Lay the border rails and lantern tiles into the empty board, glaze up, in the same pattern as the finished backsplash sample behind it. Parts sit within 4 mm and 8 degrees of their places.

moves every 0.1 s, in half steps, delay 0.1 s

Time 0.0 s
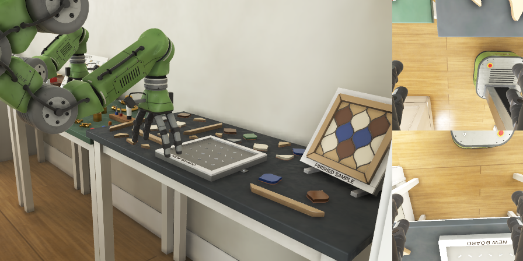C517 R476581488500600500433500574126t518426647i518574647m482574647r482426647e425545437 L387580611500600500567500426126t518574647i518426647m482426647r482574647e370544541

R499500498 L499498498
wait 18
B502500500
B509499500
B518498500
B527497501
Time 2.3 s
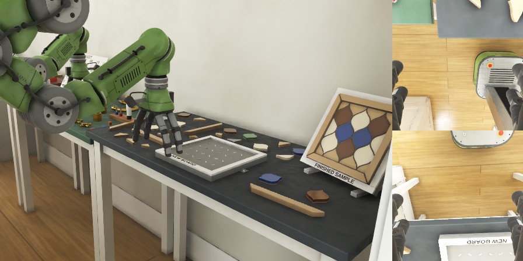C517 R477580489500600500433500574126t518426647i518574647m482574647r482426647e426545438 L388580612500600500567500426126t518574647i518426647m482426647r482574647e371544541

B536497501
B543496501
B549495501
B554495501
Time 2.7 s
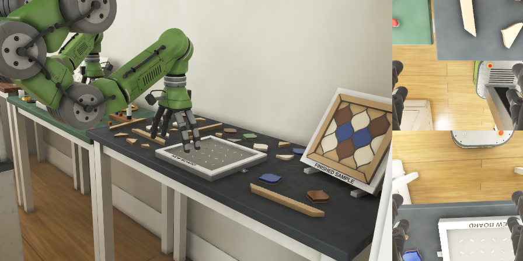C517 R490580499500600500433500574126t518426647i518574647m482574647r482426647e438545446 L401580622500600500567500426126t518574647i518426647m482426647r482574647e382544550

B558494501
B560494501
R502500499 L502500499 B560494502
B559495501
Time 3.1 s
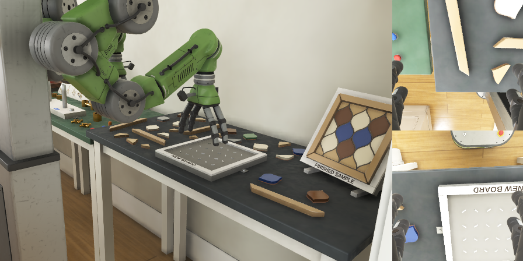C517 R510581515500600500432500574126t518426647i518574647m482574647r482426647e457545461 L421580636500600500568500426126t518574647i518426647m482426647r482574647e401544564

B557495501
B554495501
B550495501
B544495501
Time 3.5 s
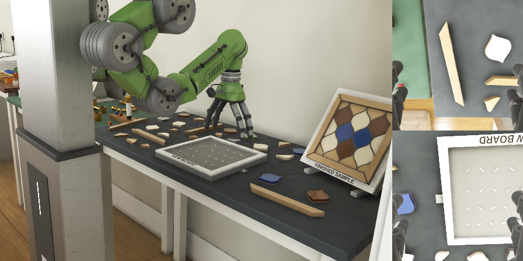C517 R529581530500600500432500573126t518426647i518574647m482574647r482426647e477545476 L439581651500600500568500427126t518574647i518426647m482426647r482574647e420544579

B536496501
B528497501
B520498500
B511499500
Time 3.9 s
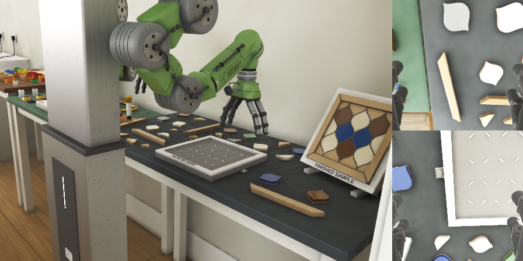C517 R541581538500600500432500573126t518426647i518574647m482574647r482426647e489545485 L451581660500600500568500427126t518574647i518426647m482426647r482574647e433544588

hold
hold
hold
hold
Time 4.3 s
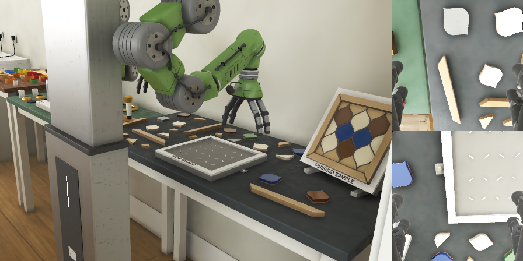C517 R541580539500600500432500573126t518426647i518574647m482574647r482426647e491545487 L451580660500600500568500427126t518574647i518426647m482426647r482574647e435544590

hold
hold
hold
hold
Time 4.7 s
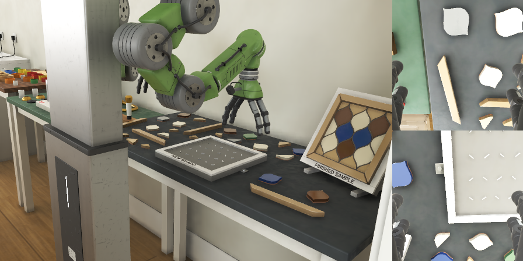C517 R542581539500600500432500573126t518426647i518574647m482574647r482426647e492545487 L452581661500600500568500427126t518574647i518426647m482426647r482574647e435544590

hold
R504506509500502500500t500503500i500498500m500498500r500502500
R514514525502506499500t500508500i500492500m500492500r500508500
R524526544502508499500t500512500i500488500m500488500r500512500
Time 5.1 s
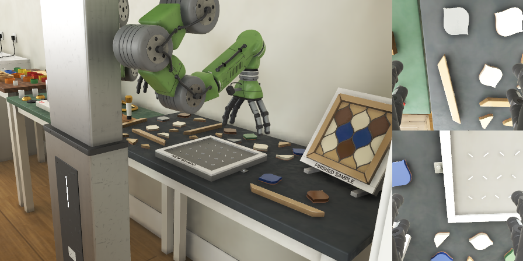C517 R542581541500600500433500574126t518428647i518572647m482572647r482428647e492546488 L452580660500600500568500427126t518574647i518426647m482426647r482574647e435544590

R532536560500508500500t500511500i500489500m500489500r500511500
R537542571500510500500t500508500i500489500m500489500r500511500e547522553
R539544577502510499500t500506500i500489500m500489500r500511500e546510556
R538544580502510499500t500504500i500489500m500489500r500511500e546512559 Le500498500
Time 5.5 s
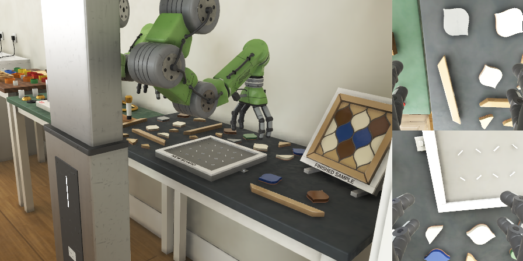C517 R549589554500600499438501578101t518441647i518558647m482558647r482442647e501551497 L452581661500600500568500427126t518574647i518426647m482426647r482574647e435544590

R538544580503510498500t500505500i500489500m500489500r500511500
R541546581503510498500t500507500i500489497m500489497r500511497
R542544578503508498500t500508500i500489493m500489493r500511493
R534538566502508499500t500509499i500488487m500488487r500512487
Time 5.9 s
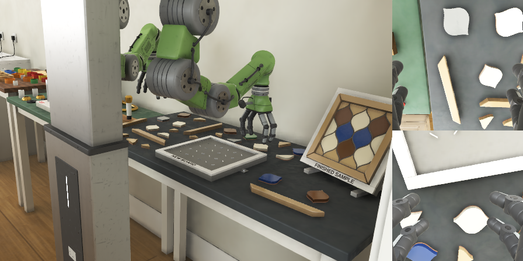C517 R557599571500600499443501582080t518448647i518544646m482544646r482456646e511554511 L452580661500600500568500427126t518574647i518426647m482426647r482574647e435544590

R527530552503508498500t500509497i500489486m500489486r500511486
R516518532504506499500t500509493i500496493m500496493r500504493
R508508516t500509490i500497495m500497495r500503495
R502502503502502499500t500508489
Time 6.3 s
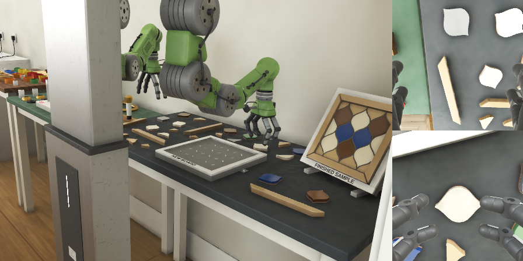C517 R563605582499600500447500585057t518460642i518533633m482533633r482467633e517556520 L452581661500600500568500427126t518574647i518426647m482426647r482574647e435544590

Rt500504494i500499498m500499498r500501498
Rt500502496
Rt500502497
Rt500503499i500498500m500498500r500502500
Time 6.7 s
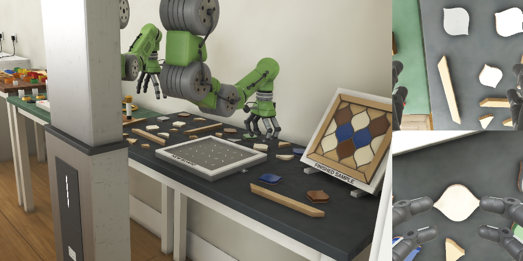C517 R563605582500600500448500585050t518466634i518531631m482531631r482469631e517556521 L452580661500600500568500427126t518574647i518426647m482426647r482574647e435543590

Rt500503501i500493498m500493498r500507498
Rt500501498i500501500m500501500r500499500
R499498496i500502500m500502500r500498500
hold
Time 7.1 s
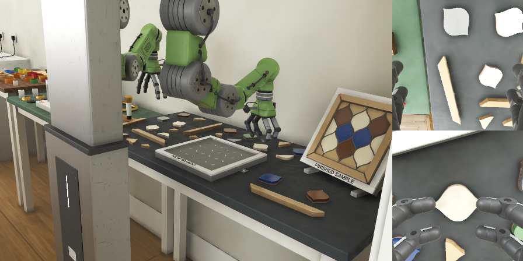C517 R563605582500600500448500585044t518469632i518529630m482529630r482471630e517556521 L452581661500600500568500427126t518574647i518426647m482426647r482574647e435543590

hold
hold
R499504498500498500500
R500510500500496500500
R502516499500496500500
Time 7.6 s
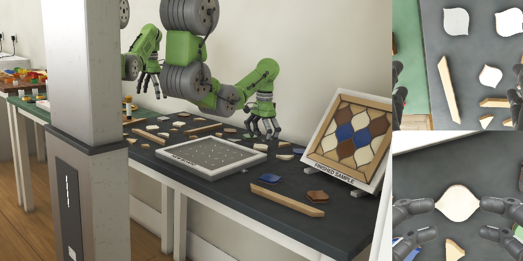C517 R563606582500600500447500585047t518468630i518531630m482531630r482469630e517556521 L452581661500600500568500427126t518574647i518426647m482426647r482574647e435543590

R502522499
R499526498500498500500
R499530498
R499528498e499502498
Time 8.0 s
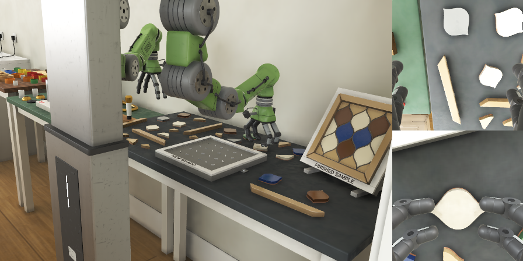C517 R563611582500600499445500584047t518468630i518531630m482531630r482469630e517558521 L452581661500600500568500427126t518574647i518426647m482426647r482574647e435543590

R501524497
R501516497
R498510497
R499504498
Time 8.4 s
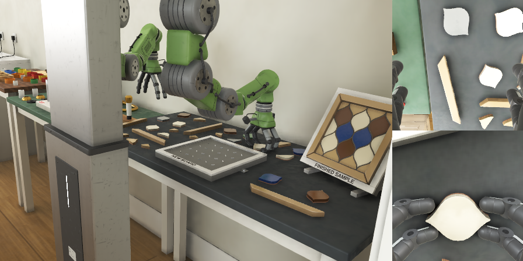C517 R563615582500600500445500584047t518468630i518531630m482531630r482469630e517558520 L452581661500600500568500427126t518574647i518426647m482426647r482574647e435543590

hold
Ri500501501m500501501r500500501
hold
Rt500502500i500498501m500498501r500502501
R499494498t500504501i500496501m500496501r500505501
R498486497t500505501
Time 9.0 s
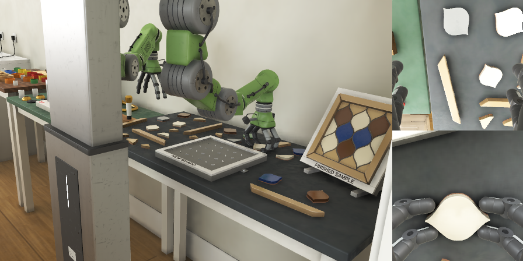C517 R563615582500600500445500584045t518469630i518531630m482531630r482469630e517559520 L452581661500600500568500427126t518574647i518426647m482426647r482574647e435543590

R501486497t500505500i500495500m500495500r500505500
Rt500504500i500495500m500495500r500505500
Rt500499500i500495500m500499500r500505500
Rt500500499i500498499m500497499r500502499
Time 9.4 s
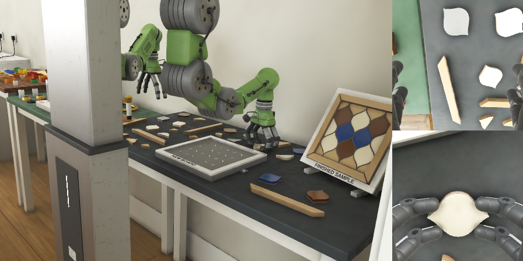C517 R563614582500600500445500584038t518473631i518527631m482527631r482473631e517558520 L452581661500600500568500427126t518574647i518426647m482426647r482574647e435543590

Rt500502498i500495497m500494497r500506497
Rt500504498i500492496m500492496r500509496
R499496498t500503498i500494497m500493497r500507496
R499486498t500503499r500507497
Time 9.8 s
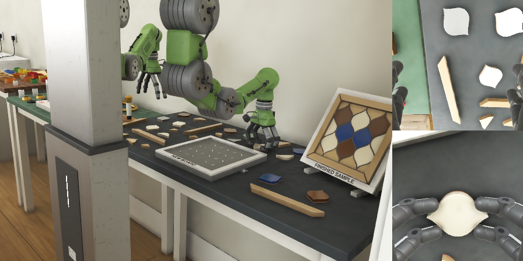C517 R563614582500600500445500584038t518473631i518526631m482527631r482473631e517558520 L452581661500600500568500427126t518574647i518426647m482426647r482574647e435543590

R498472497502498499500m500494498
R495456496502490499500i500494498
R491448494500482500500
R483452489500472500500t500504499i500493498m500493498r500508497
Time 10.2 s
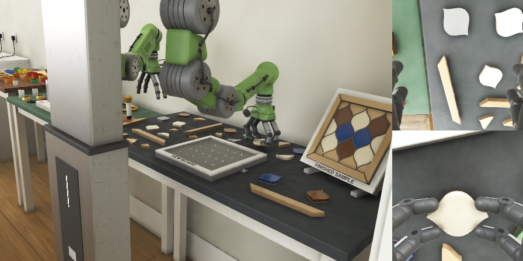C517 R563607582501600500442500581038t519473631i518526631m482527631r482473631e517556520 L452581661500600500568500427126t518574647i518426647m482426647r482574647e435543590

R478462485500466500500t500505498i500492497m500492497r500509496
R474476481498464501500i500491497m500491497r500510496
R470484479498462501500
R467492479500462500500
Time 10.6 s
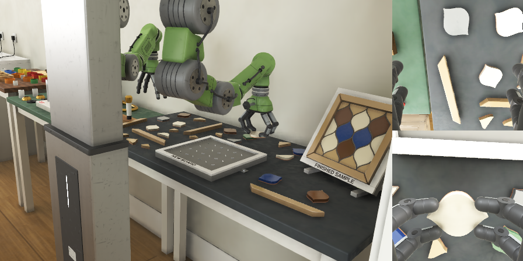C517 R558600579500600500424500565038t519473631i518526631m482527631r482473631e514553517 L452581661500600500568500427126t518574647i518426647m482426647r482574647e435543590

R468496480500462500500
R468500480498462501500
R468500480498462501500
R468500480500464500500
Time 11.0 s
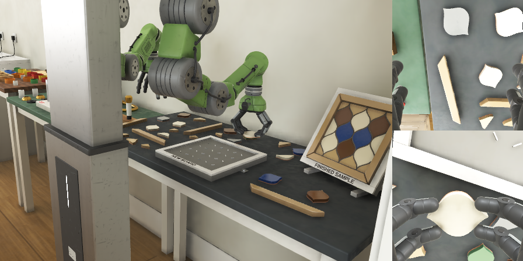C517 R551600575500600500409500541038t519473631i518526631m482527631r482473631e510553512 L452581661500600500568500427126t518574647i518426647m482426647r482574647e435543590

R468500480500464500500
R468500480500462500500
R468498480500462500500
R468498480500464500500
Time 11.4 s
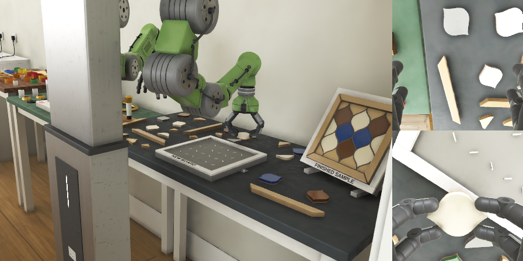C517 R544600571501600500401501514038t519473631i518526631m482527631r482473631e505553507 L452581661500600500568500427126t518574647i518426647m482426647r482574647e435543590

R468500480498464501500
R468500480498462501500
R468500480500462500500
R468498480501462502500
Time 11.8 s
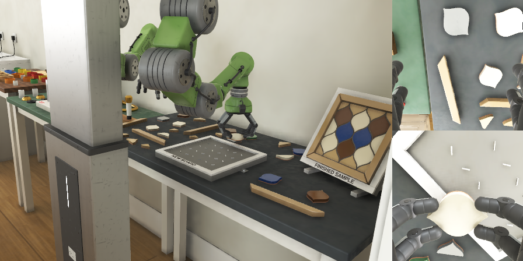C517 R538600568501600500401501487038t519473631i518526631m482527631r482473631e502552502 L452581661500600500568500427126t518574647i518426647m482426647r482574647e435543590

R470498479501464502500
R468498480500464500500
R468500480500462500500
R468500480500462500500
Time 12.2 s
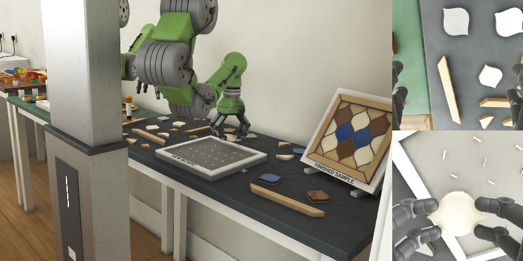C517 R531600564500600500408501461038t519473631i518526631m482527631r482473631e498551496 L452581661500600500568500427126t518574647i518426647m482426647r482574647e435543590

R469502482500464500500
R475506483498466501500
R480510487498468501500
R486510490500478500500
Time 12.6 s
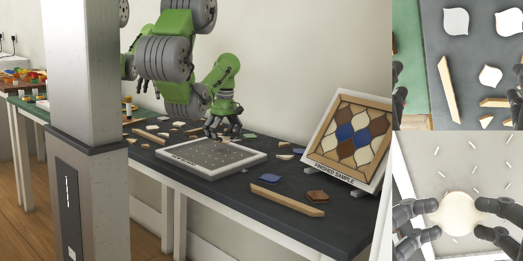C517 R525600560500600500422500438038t519473631i518526631m482527631r482473631e496551491 L452580661500600500568500427126t518574647i518426647m482426647r482574647e435543590

R493506493500486500500
hold
hold
R499504498
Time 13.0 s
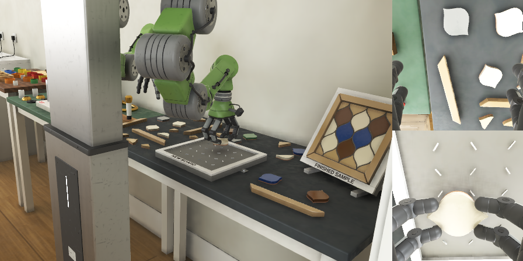C517 R524602560500600500428500431038t519473631i518526631m482527631r482473631e495551489 L452581661500600500568500427126t518574647i518426647m482426647r482574647e435543590

R500508500
R502514499500498500500
R501520497
R501524497
